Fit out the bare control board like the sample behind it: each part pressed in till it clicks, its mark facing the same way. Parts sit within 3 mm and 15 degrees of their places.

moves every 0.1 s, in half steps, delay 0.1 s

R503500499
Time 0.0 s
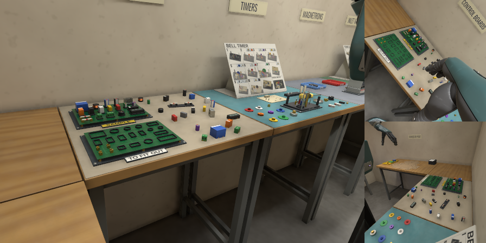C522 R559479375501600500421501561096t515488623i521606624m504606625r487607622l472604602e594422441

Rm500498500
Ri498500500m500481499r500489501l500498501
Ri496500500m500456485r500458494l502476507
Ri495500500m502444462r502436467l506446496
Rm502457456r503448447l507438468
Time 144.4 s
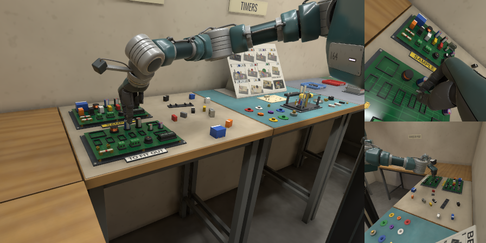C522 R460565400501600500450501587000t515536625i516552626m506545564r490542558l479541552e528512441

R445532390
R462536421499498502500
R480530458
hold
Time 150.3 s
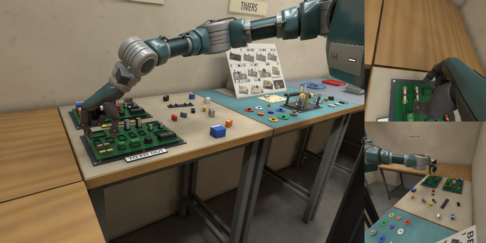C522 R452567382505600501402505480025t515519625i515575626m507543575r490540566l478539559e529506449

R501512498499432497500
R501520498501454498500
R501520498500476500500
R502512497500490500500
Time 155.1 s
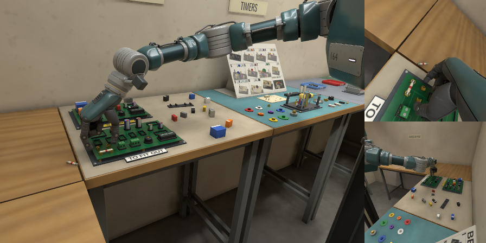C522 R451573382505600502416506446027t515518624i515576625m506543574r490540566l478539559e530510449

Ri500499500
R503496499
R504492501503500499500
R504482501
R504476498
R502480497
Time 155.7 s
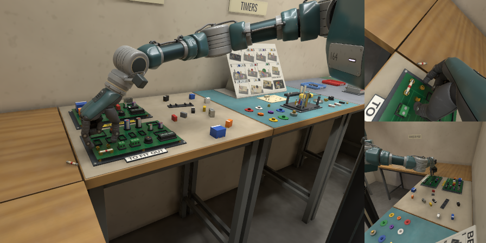C522 R451571382506600503416507446026t515518624i515576625m506543574r490540566l478539559e530508450

hold
hold
hold
R503498499500508500500t500504500i500495500
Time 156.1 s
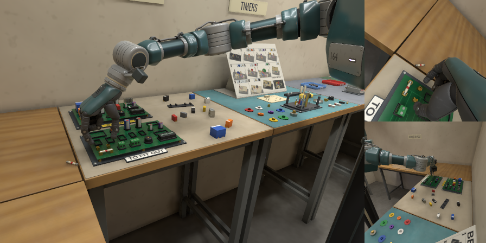C522 R451570382506600503416507447026t515518624i515576625m506543574r490540566l478539559e530508450

R503498499500520500500t500510500i500489500
R503498499499544502500t500511500i500488500
R501498498498564503500t500510500i500489500
R502500497499578504500t500503500e491500477
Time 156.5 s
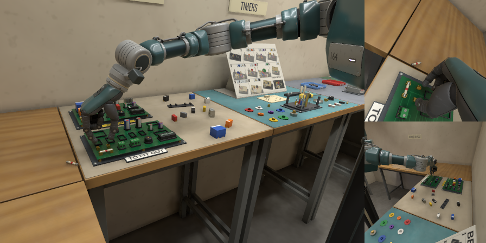C522 R451569382506600501404506471010t515529624i515564626m507543574r490540566l478539559e530508450

R502500497501584503500t500503500
R502498497501586503500t500503500i500499500
R501500498502586504500t501500500i500498499
R501500498502584504500t500506498i501492497m500500498r500500499l501500499e485506429
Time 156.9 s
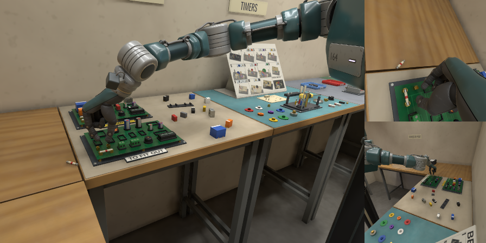C522 R451570382503600498404504529005t515532624i515560626m507543574r490540566l478539559e527509441

R501500498502584504500t500501500i500498500m499500500r500499500l501500500
R503498499502584504500i500502501r500499500
R504500498503578502500m500500501r500500501
R504504498504558501500
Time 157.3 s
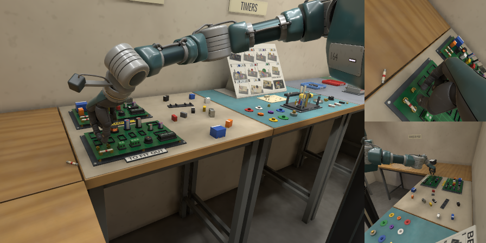C522 R451569382500600498435501576003t515533624i516559625m506543574r490540566l479539559e525511425

R504506498503534499500r500501500
R503508499502516501500
R502508501
hold
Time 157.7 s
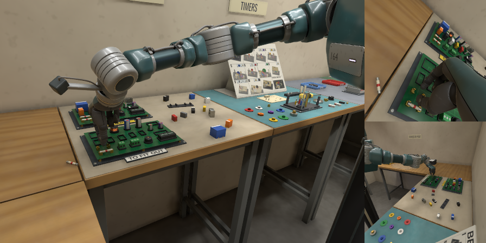C522 R451571382500600500449500586004t515533624i516560626m506543574r490540566l479539559e525511419

hold
hold
R503492499
R503482499
R501470498e494480501
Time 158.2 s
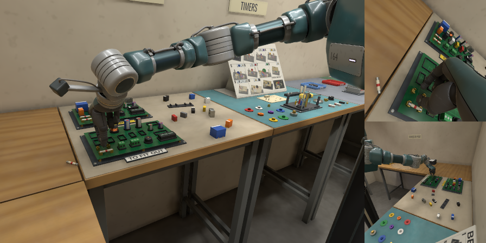C522 R451571383500600500448500586004t515533624i516560626m506543574r490540566l479539559e525511419

R501462498
R501458498
R504462498
R504476498
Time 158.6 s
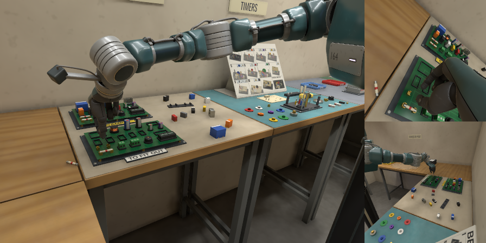C522 R451563382500600500448500586004t515533624i516560626m506543574r490540566l479539559e524507421

R503490499
hold
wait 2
Rt500499500i499503500
Rt499490502i498514502
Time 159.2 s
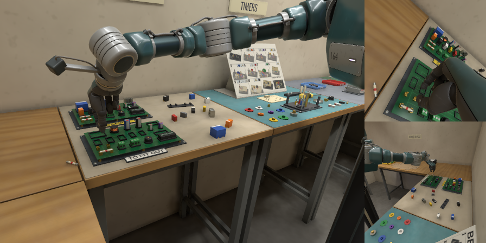C522 R451561382500600500448500586004t515533624i516560626m506543574r490540566l479539559e524506421

Rt500477503i499526502
Rt500464500i498537499
Rt501468498i500530497
Rt500476496i501521496
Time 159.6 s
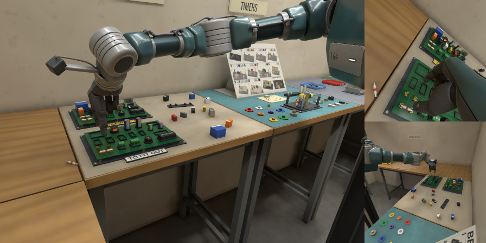C522 R451561382500600500448500586047t515505627i514592627m506544574r490540566l479539559e524506421

hold
Ri501504499
hold
R503500499500494500500t500506501i500495502
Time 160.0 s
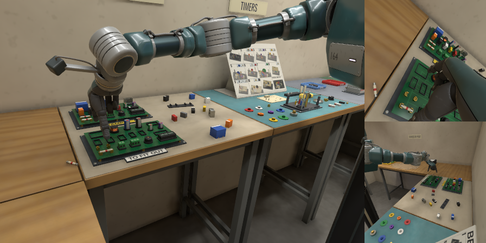C522 R451561382500600500448500586071t515488623i515606624m506543574r490540566l479539559e524506421

R503500499500484500500t500511501i500489502
R506500499500462500500t500512501i500489501
R508498498500436500500t500511499i500488498e505496574
R514498500500418500500t500510493i500489492
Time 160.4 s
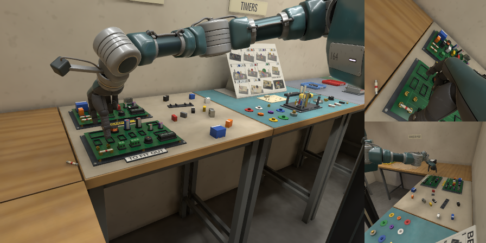C522 R452562382500600500434500575054t515500624i515594626m506543574r490540566l479539559e524506429

R521498502500410500500t500512485i500487484
R529498500500406500500t501511484i501489485e523492601
R534498499498406499500t501509488i501490490
R537498499498406499500t501511494i501490496
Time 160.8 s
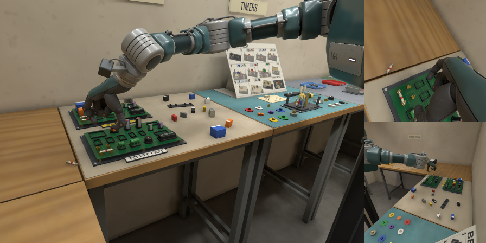C522 R456561383500600500402500521031t516514610i516578610m506543574r490540566l479539559e529505449

R540500498498406499500t501510498i501491499
R542500499500406500500t501511500i501488500e529488564
R539498500498408499500t501508500i501495500
R534498499498410499500i501495500e517480536
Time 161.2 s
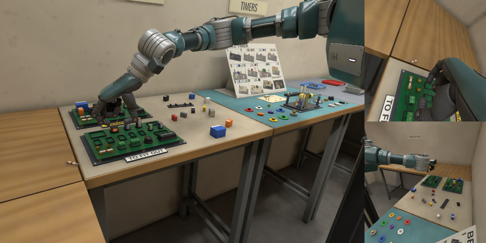C522 R464561383500600500410500457013t517526607i517565608m506543574r490540566l479539559e534503463

R527498499497414501500t500504500e508490517
R520498499497416501500t499495499i500496499m500500499r500500499
R516500498498416499500t500497500i500499500m499500500r499500500
R512500496500420500500t501501500m499500500
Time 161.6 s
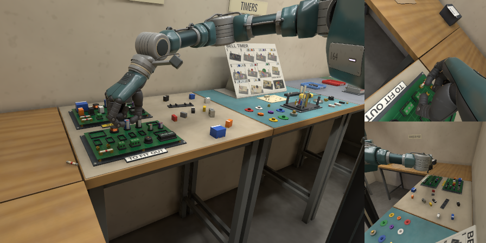C522 R469561384500600499449499414009t517529606i518562607m506543574r490540566l479539559e535503464

R508502496500438500500t501505499i501497499m500500499r500500499l500500499
R507506497500460500500t500501500i499500500m501500500r501500500l499500500
R504506498500480500500t500501499i500499499l500500501
R503502499t500501501i500501501m500500501r500500501l500500501
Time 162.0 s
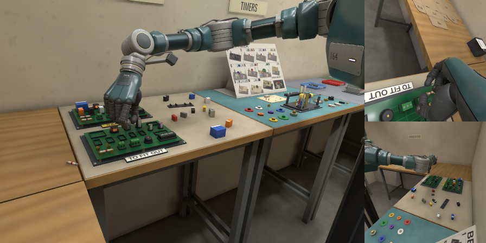C522 R470562383501600499485499401006t518531606i518561607m506543573r490540566l478539559e534507459

Rt500502500
hold
hold
B502503498
B508512494
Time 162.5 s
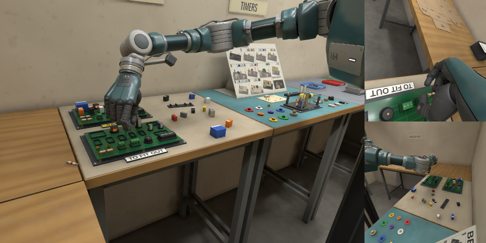C522 R470562383501600499486499401005t518532606i518562608m506543574r490540566l479539560e534507459

B516525488
B524537482
B530547478
B535552475
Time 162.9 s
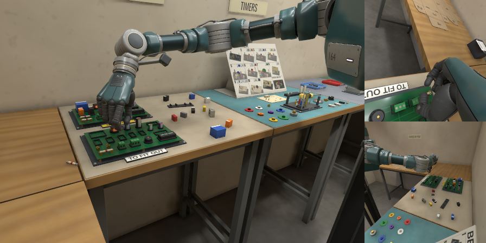C522 R462562379501600499483499402005t518532606i518562608m506543574r490540566l479539560e527507450

B537555473
B536554473
B533550475
B528542478
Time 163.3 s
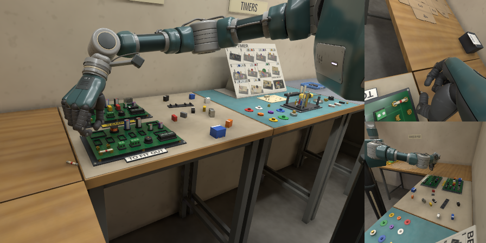C522 R445562371501600499475499403005t518532606i518562608m506543574r490540566l479539560e516507438

B522533483
B514521489
B506509495
hold
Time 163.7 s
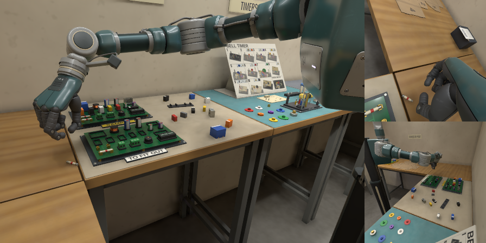C522 R435562366501600499471499404005t518532606i518562608m506543574r490540566l479539560e510507433

hold
hold
hold
hold
